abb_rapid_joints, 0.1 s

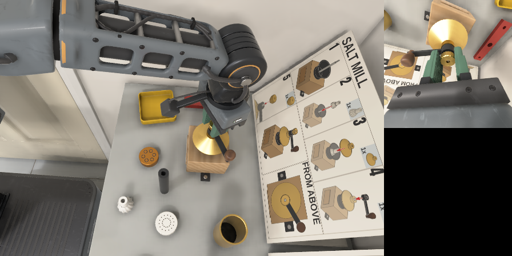R joints -15 64 43 0 72 164, 669 159 929, 0 0 -100, -50 86 0, 25. Torso joints 518. Camera 596 -111 1380, 5 49 -87, 100 5 8
MoveAbsJ [-14.6,64.4,43.2,0.0,72.4,164.3], vmax, fine, tool0;
g_MoveTo 24.7;
Set_torso [518.0];

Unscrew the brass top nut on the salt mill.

MoveAbsJ [-14.7,63.4,44.4,-0.2,71.8,156.5], vmax, fine, tool0;
g_MoveTo 0.0;
